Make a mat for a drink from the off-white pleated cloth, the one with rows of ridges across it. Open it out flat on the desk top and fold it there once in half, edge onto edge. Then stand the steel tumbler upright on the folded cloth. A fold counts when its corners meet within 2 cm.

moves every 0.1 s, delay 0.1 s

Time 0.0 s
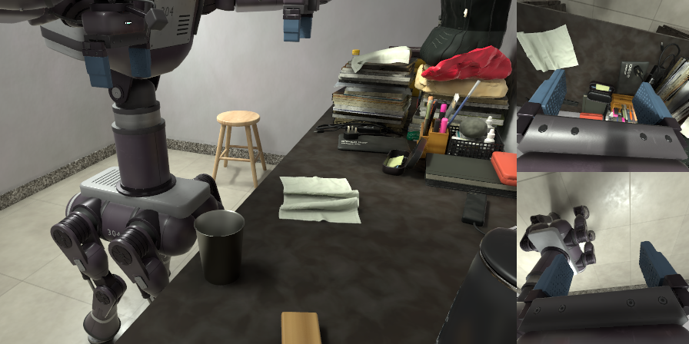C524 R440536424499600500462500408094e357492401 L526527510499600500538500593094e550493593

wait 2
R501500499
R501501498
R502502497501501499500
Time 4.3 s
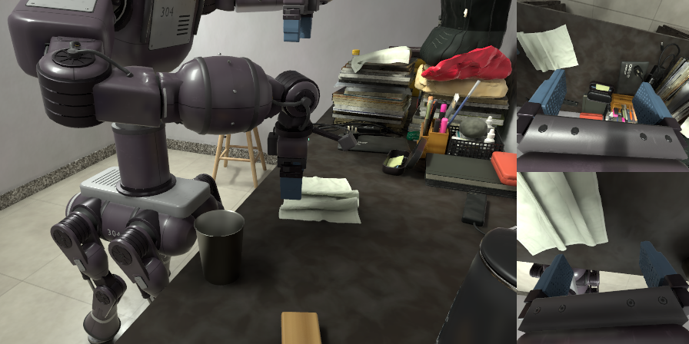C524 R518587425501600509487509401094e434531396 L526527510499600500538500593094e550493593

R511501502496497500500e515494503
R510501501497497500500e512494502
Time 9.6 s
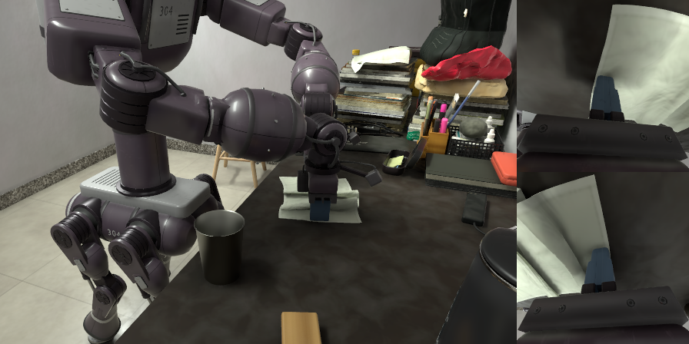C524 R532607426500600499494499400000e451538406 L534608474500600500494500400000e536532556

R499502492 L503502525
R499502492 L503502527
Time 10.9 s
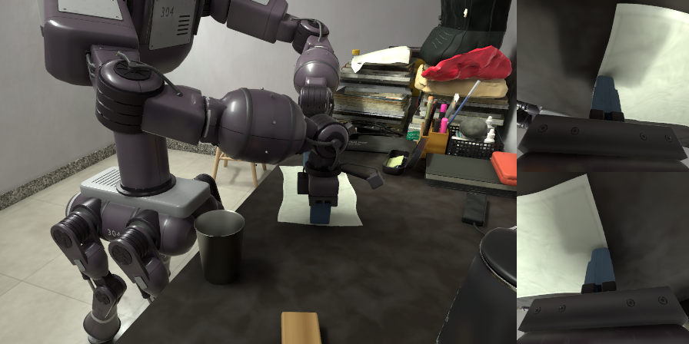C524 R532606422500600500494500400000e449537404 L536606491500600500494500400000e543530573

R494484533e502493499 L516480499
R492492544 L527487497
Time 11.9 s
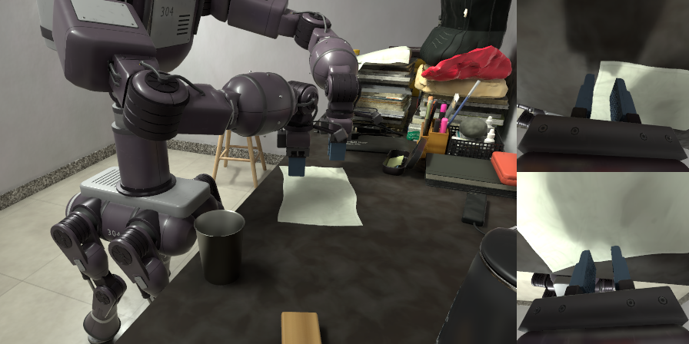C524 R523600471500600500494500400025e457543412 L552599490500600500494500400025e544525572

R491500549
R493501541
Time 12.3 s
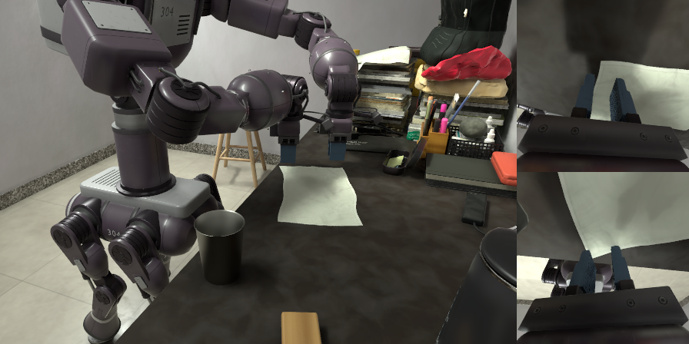C524 R520600490500600499494499400025e464548421 L552599490500600500494500400025e544525572

R499500505
hold
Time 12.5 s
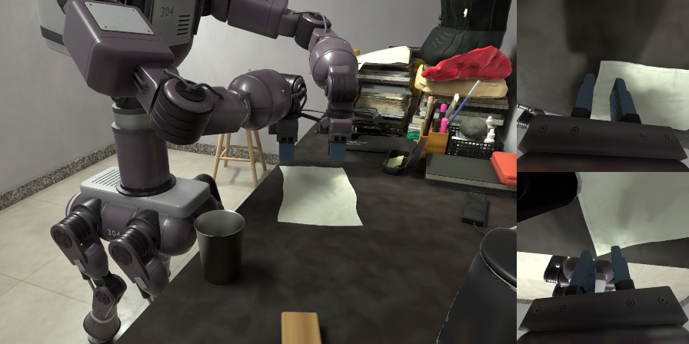C524 R519599492500600499494499400025e466549423 L552599490500600500494500400025e544525572

hold
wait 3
R500501499
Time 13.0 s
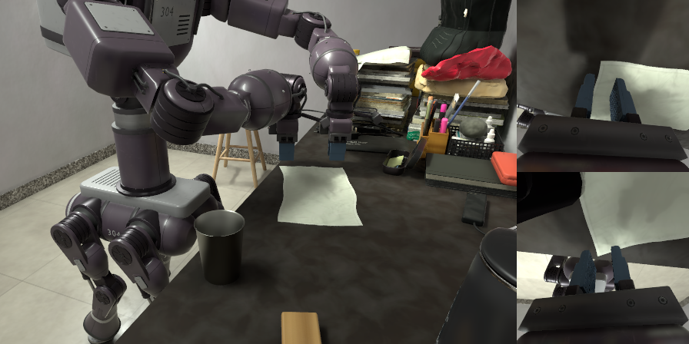C524 R519599492500600500494500400025e466549423 L552600490500600500494500400025e544525572

hold
hold
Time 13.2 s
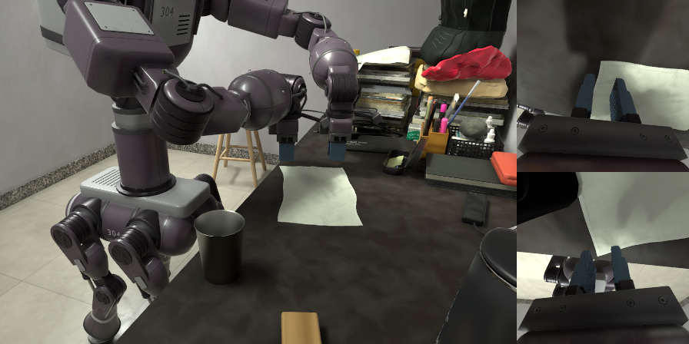C524 R519600492500600500494500400025e466549423 L552600490500600500494500400025e544525572

hold
R500507502500501500500 L500507500
R501513503500502500500 L500513500500501500500
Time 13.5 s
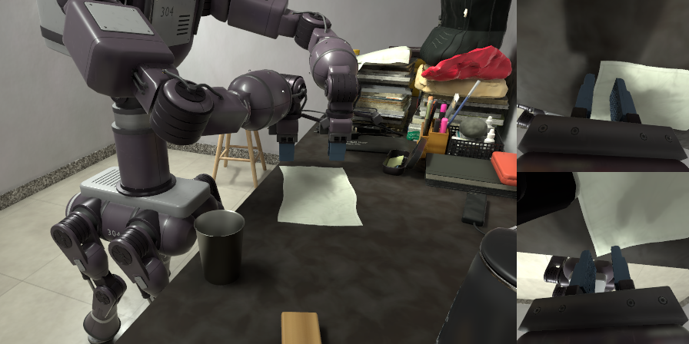C524 R519600492500600500494500400025e466549424 L552600490500600500494500400025e544526572

R501517503 L500517500
R501516502500501500500 L502516500
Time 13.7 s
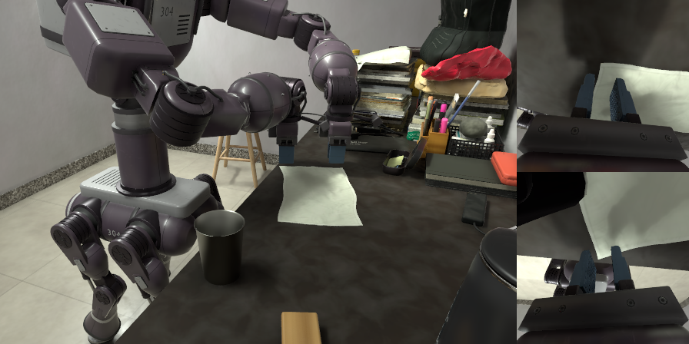C524 R519602493500600500493500400025e465550424 L552602490500600500493500400025e543527572

R500514501 L500514500
R500510500 L500510500
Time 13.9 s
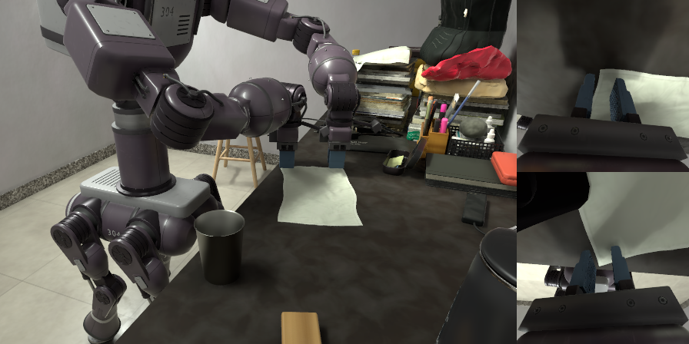C524 R520606493500600500492500400025e465552425 L552606490500600500493500400025e543529571

R500506500 L500505500
hold
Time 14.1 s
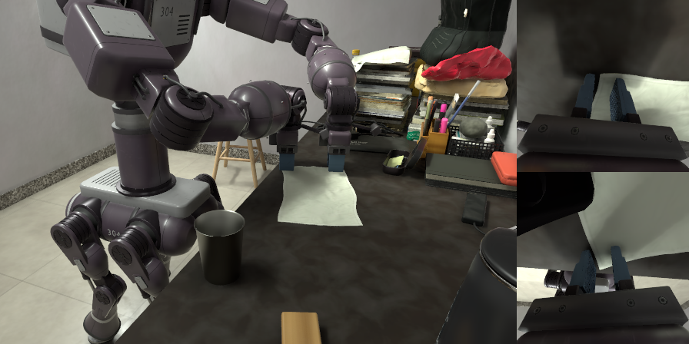C524 R520607493500600499492499400025e465552426 L552608490500600500493500400025e542530571

hold
R500506500501500500475 L500503500500500500475
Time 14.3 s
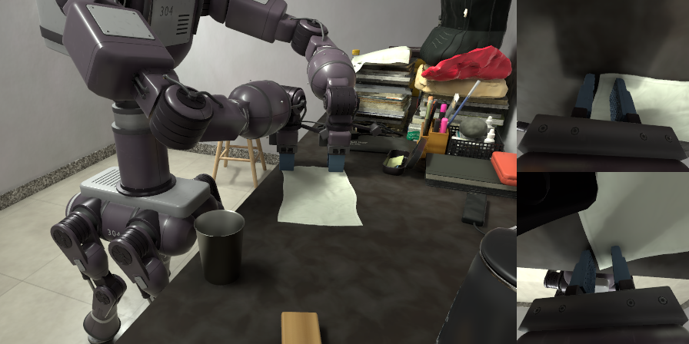C524 R520607493500600499492499400025e465552426 L552608490500600500493500400025e542530571

hold
hold
hold
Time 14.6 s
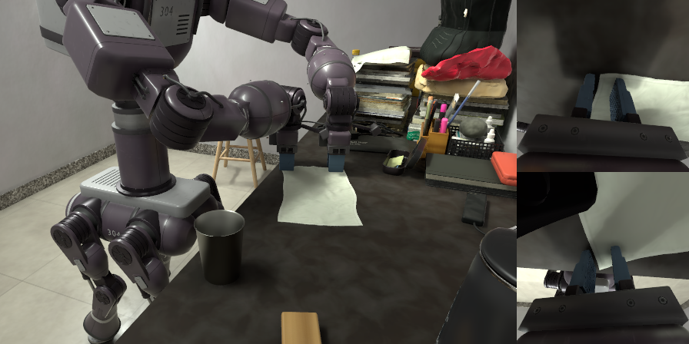C524 R520607493500600499492499400019e465552426 L552608490500600499493499400021e542530571

hold
R499506500
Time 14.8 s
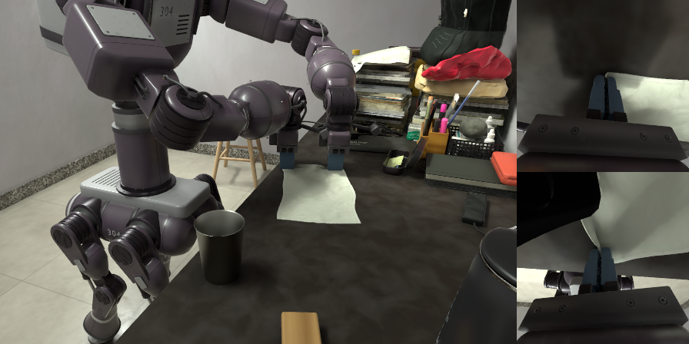C524 R520607493500600499492499400002e465552426 L552608490500600499493499400002e542530571

hold
hold
R499496501 L501494502
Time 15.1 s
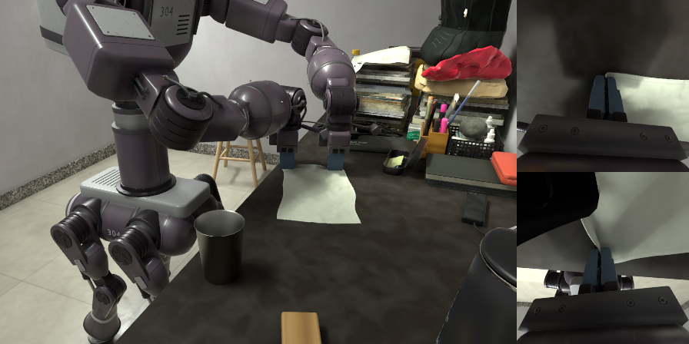C524 R520607493500600499492499400002e465553426 L552608490500600499493499400002e542530571

R499486501 L501484502
R502470503 L502469502e507479506
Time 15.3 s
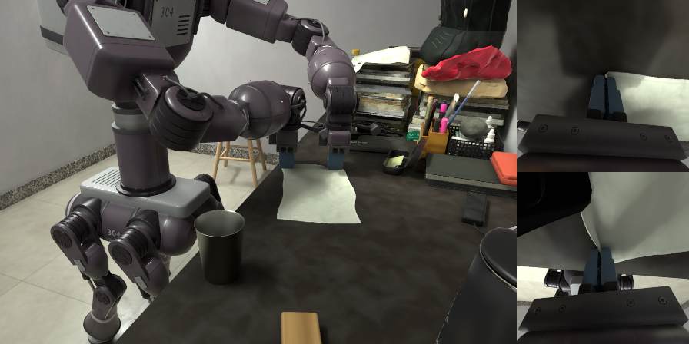C524 R520606493500600500492500400002e465553426 L552607490500600500493500400002e542530571

R502460506500501500500 L501461505500501500500
R502458509 L502459508
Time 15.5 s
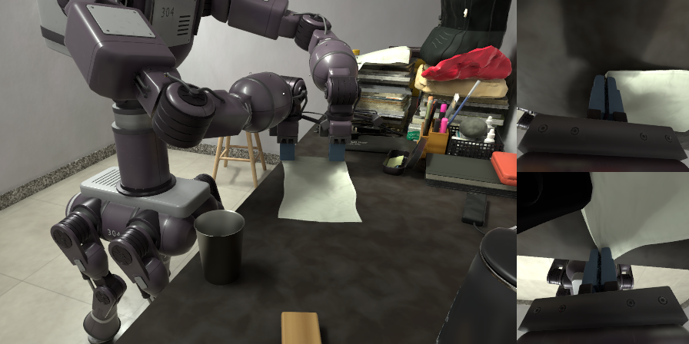C524 R520596494500600500491500400002e467548425 L552596491501600499493499400002e545523574

R502462511500501501500e516484503 L503462509501501501500
R504460511500502501500 L504460509501502501500
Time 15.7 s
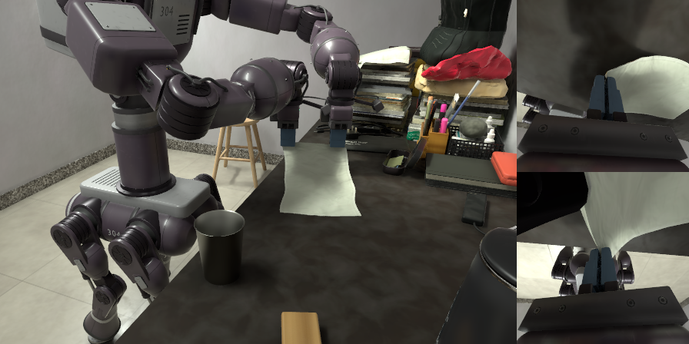C524 R520590496500600500491500400002e469547425 L553590493500600500492500400002e546521575

R504461511 L503460509500502500500
R503467509500501500500 L502467508
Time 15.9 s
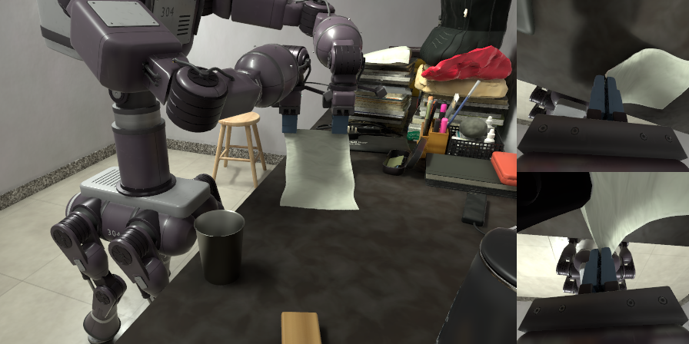C524 R521581498500600500489500401002e472543426 L554581494500600500491500400002e547516578

R502477506 L501477505500501500500
R501488503 L501490502
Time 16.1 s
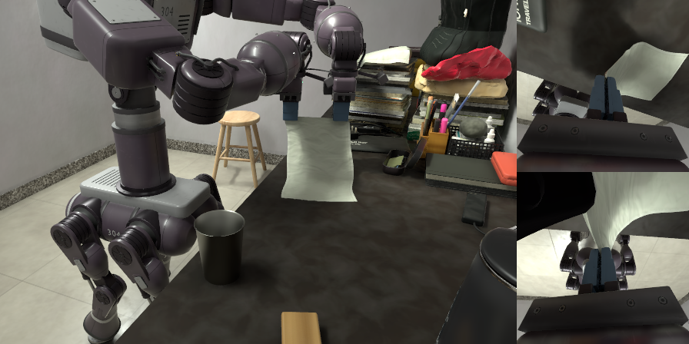C524 R522574500500600499488499401002e475540427 L554574496500600500490500400002e548512581

L501496501
hold
